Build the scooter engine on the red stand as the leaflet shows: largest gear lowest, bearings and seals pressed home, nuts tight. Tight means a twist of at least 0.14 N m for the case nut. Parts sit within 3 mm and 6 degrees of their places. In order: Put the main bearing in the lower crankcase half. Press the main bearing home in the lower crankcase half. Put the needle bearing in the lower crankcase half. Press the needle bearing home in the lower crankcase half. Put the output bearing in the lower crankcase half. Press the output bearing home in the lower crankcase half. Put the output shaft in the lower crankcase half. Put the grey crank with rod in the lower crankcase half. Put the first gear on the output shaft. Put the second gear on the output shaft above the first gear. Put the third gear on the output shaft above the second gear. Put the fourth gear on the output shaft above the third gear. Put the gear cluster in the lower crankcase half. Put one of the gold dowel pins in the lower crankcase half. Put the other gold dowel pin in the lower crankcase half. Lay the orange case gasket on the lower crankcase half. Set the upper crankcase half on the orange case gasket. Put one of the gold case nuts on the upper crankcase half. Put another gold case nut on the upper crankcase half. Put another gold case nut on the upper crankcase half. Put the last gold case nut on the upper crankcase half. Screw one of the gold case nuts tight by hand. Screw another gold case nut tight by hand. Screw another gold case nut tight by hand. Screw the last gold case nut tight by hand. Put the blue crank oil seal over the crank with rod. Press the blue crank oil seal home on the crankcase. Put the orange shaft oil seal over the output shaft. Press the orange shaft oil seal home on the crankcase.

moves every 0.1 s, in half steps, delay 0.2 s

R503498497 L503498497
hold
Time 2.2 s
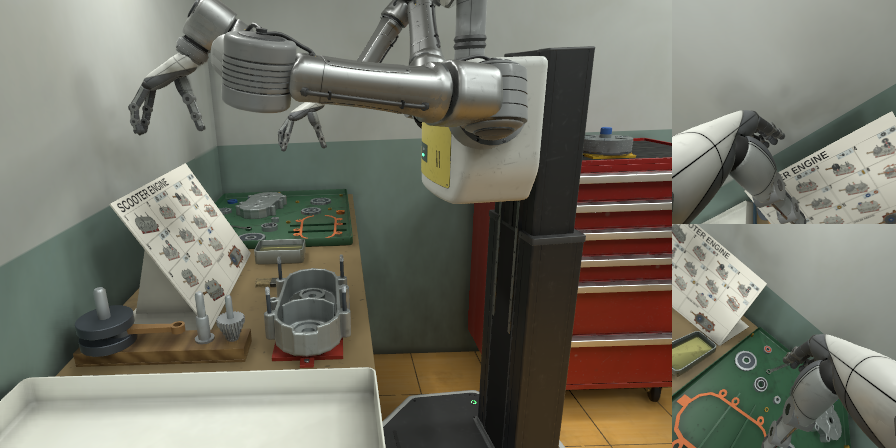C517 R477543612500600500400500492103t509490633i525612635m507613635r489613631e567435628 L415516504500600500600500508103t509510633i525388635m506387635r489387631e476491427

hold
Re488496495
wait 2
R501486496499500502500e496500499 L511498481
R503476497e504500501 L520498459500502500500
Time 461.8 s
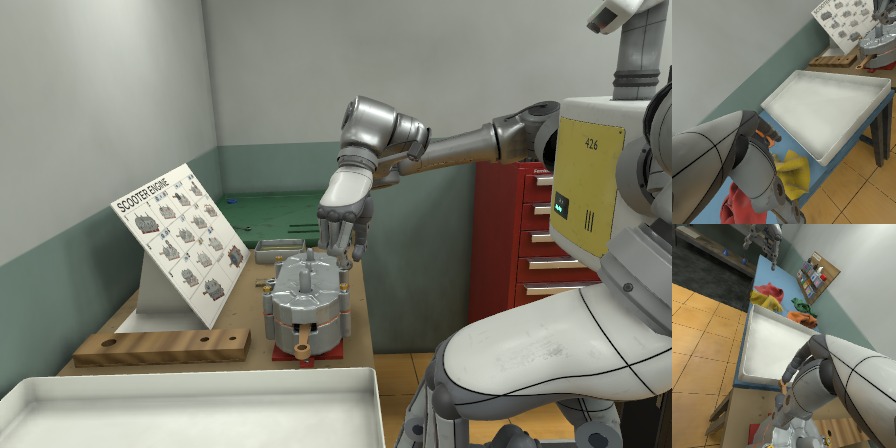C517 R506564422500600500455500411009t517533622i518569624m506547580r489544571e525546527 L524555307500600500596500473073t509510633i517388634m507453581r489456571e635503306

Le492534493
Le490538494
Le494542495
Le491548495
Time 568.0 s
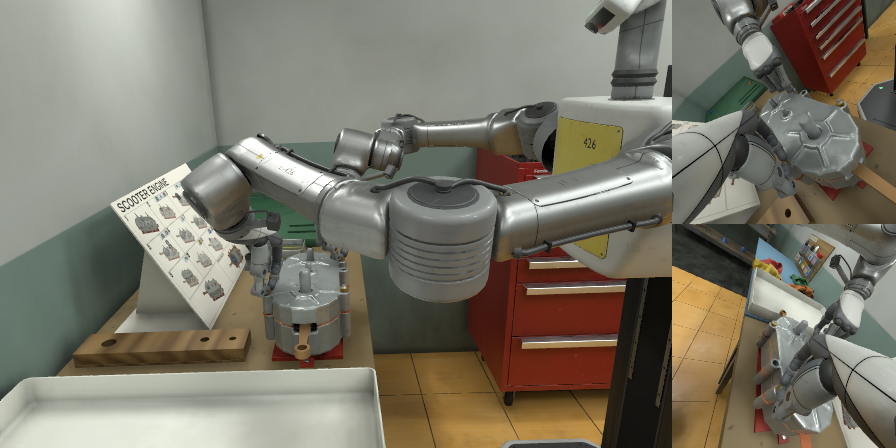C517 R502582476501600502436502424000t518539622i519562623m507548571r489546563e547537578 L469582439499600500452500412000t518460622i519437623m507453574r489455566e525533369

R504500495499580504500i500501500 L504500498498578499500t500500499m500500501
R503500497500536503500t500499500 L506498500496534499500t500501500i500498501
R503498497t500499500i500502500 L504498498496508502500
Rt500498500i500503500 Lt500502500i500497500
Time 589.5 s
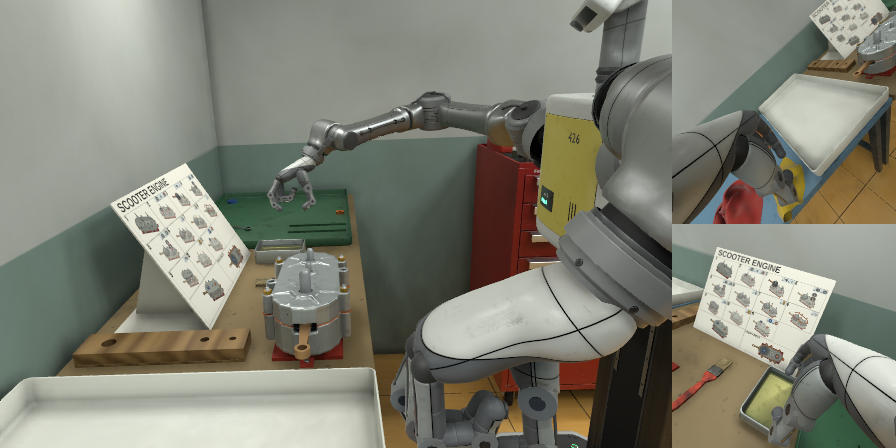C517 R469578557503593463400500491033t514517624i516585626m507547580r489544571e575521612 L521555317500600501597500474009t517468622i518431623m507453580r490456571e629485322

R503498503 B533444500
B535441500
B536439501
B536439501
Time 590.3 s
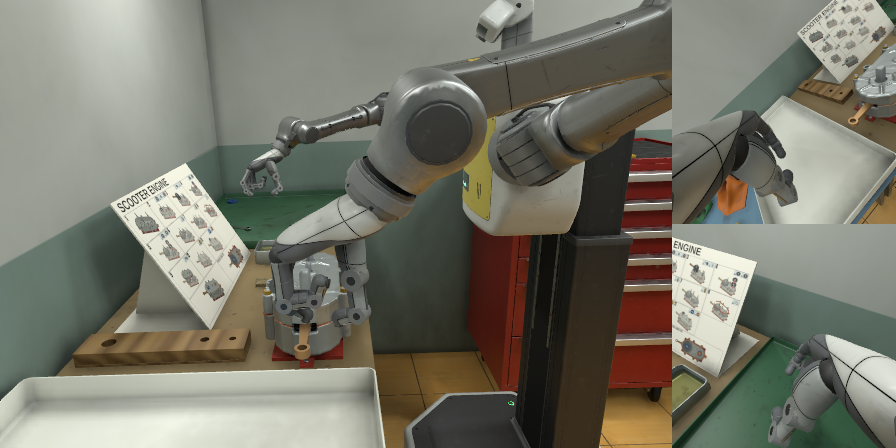C517 R440578607503593463400500490033t514517624i516585626m507547580r489544571e544521666 L493555367500600500597500474009t517468622i518431623m507453580r490456571e599485375

B526455500
L503500497500500500500 B522462500
B518469500
B514478500
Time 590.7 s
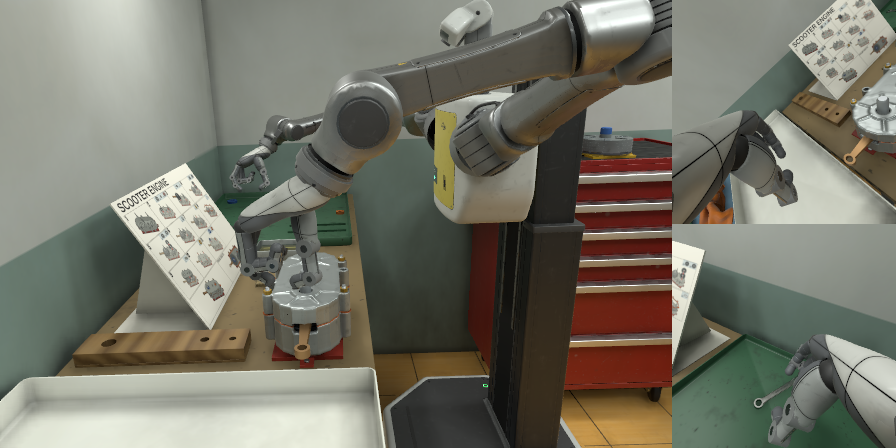C517 R428578628503593463400500490033t514517624i516585626m507547580r489544571e533521685 L481555388500600500597500474009t517468622i518431623m507453580r490456571e588485395

B509486500
hold
hold
hold
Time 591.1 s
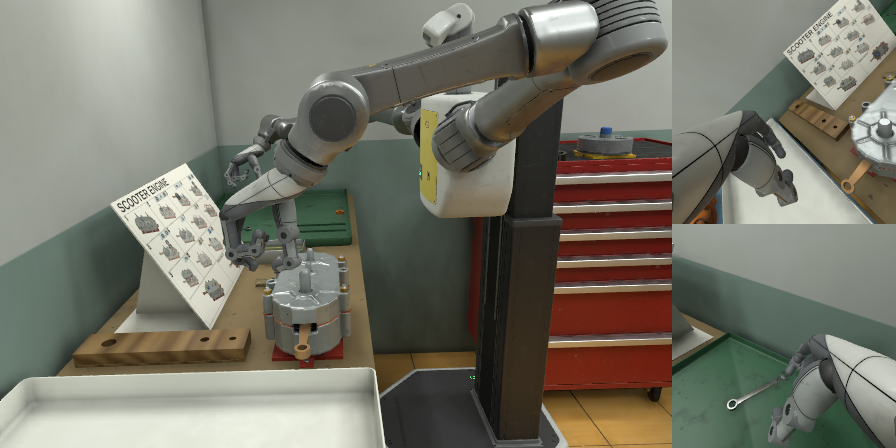C517 R423578636504593463400500490033t514517624i516585626m507547580r489544571e529521691 L476555396500600500597500474009t517468622i518431623m507453580r490456571e584485401

hold
hold
hold
hold
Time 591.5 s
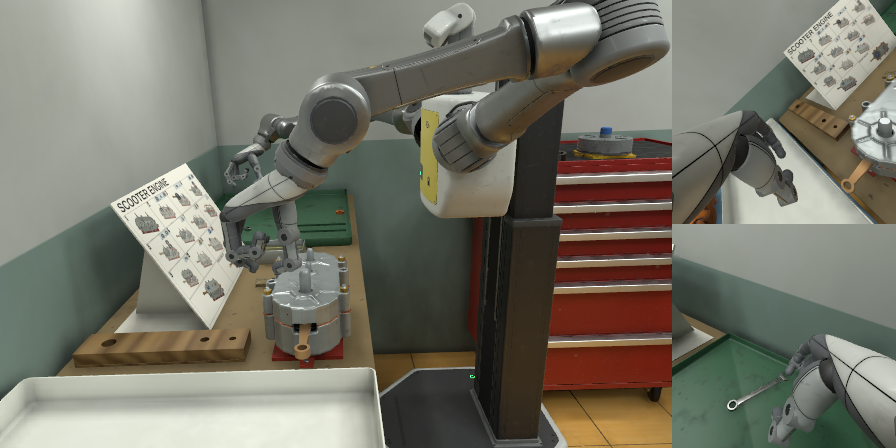C517 R424577636503593463400500490033t514517624i516585626m507547580r489544571e529521691 L476555396500600500597500474009t517468622i518431623m507453580r490456571e584485401

hold
R497498516500506500500
R490498533500514500500
R485500551500522500500
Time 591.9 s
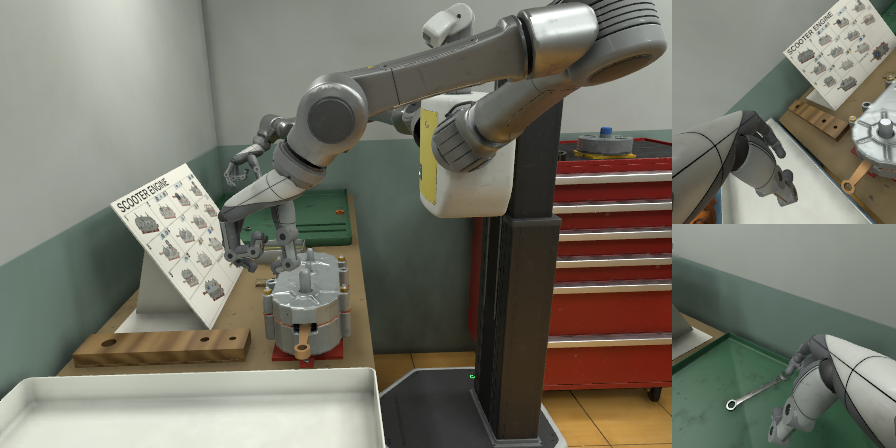C517 R423578636503593463400500491033t514517624i516585626m507547580r489544571e529521691 L476555396500600500597500474009t517468622i518431623m507453580r490456571e584485401

R482500564500528500500
R477500578500532500500
R471500589500536500500
R470506593502538501500
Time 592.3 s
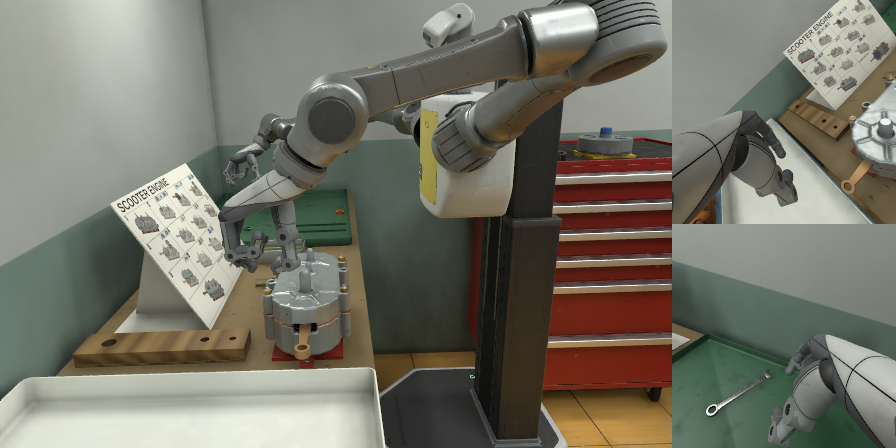C517 R420578645499593463400500505033t514517624i516585626m507547580r489544571e530521692 L476555396500600500597500474009t517468622i518431623m507453580r490456571e584485401

R470512593502538501500
R471518589502538501500
R473520583502538501500
R475524574502538501500e483516496
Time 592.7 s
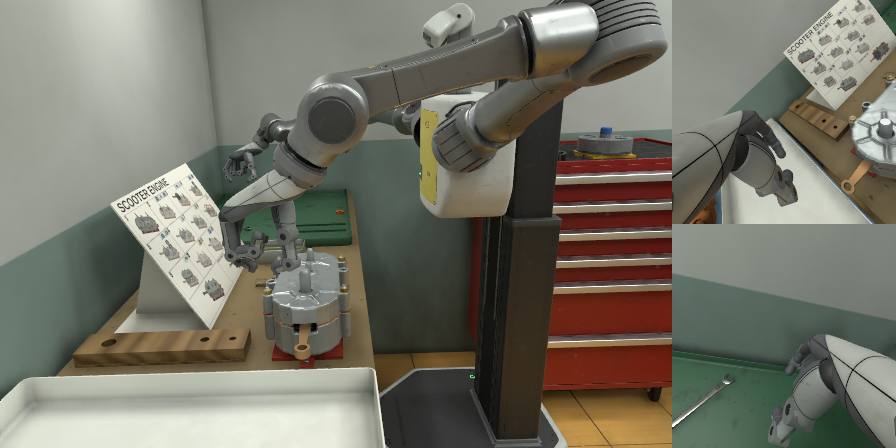C517 R412580667488593465406500534033t514517624i516585626m507547580r489544571e530524692 L476555396500600500597500474009t517468622i518431623m507453580r490456571e584485401

R476526570502538501500e479522490
R478528568502538501500e478526489
R478534568500538500500
R478534568502536501500
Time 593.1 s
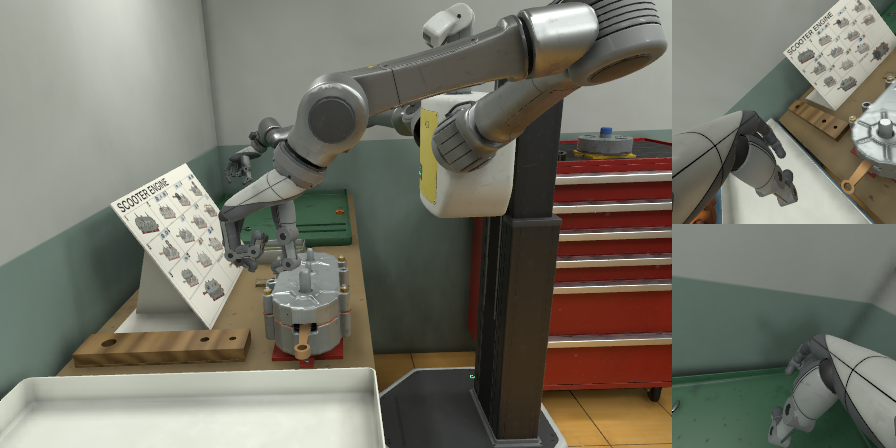C517 R406585683479593470418500558033t514517624i516585626m507547580r489544571e527528691 L476555396500600500597500474009t517468622i518431623m507453580r490456571e584485401

R478536565502536501500
R479532561502532501500
R482528554502528501500
R486524543502522501500
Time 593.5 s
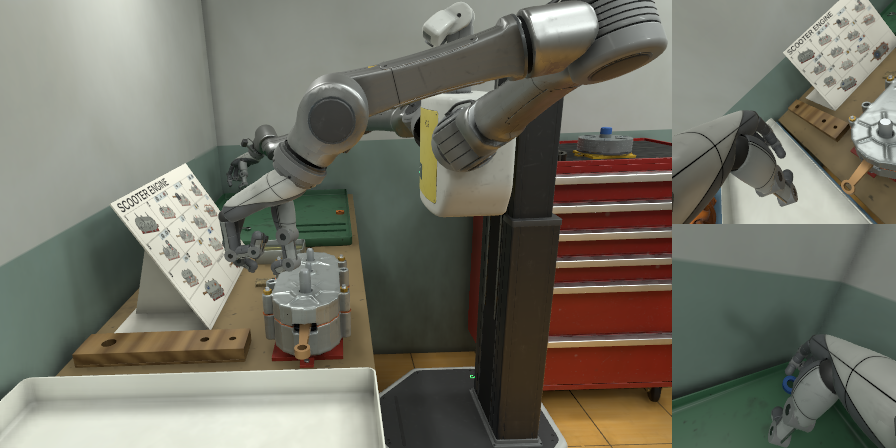C517 R401592697472593476436501577033t514517624i516585626m507547580r489544571e521535687 L476555396500600500597500474009t517468622i518431623m507453580r490456571e584484401

R488520535502518501500
R490514523502514501500
R494508516502510501500
R499502507
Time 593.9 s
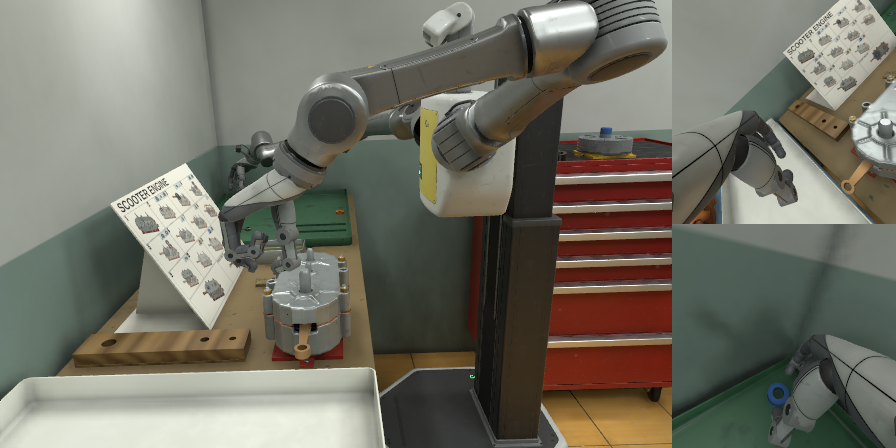C517 R398597706468593480447500585033t514517624i516585626m507547580r489544571e517539684 L476555396500600500597500474009t517468622i518431623m507453580r490456571e584484401

R502498504500502500500
hold
hold
hold
